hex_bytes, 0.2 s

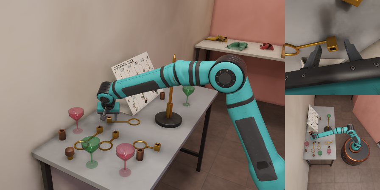R -151 681 1168, -3 88 47, -100 0 -6, 58. Camera 707, 2 42 91, 100 -4 0

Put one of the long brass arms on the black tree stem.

805802803800800800792
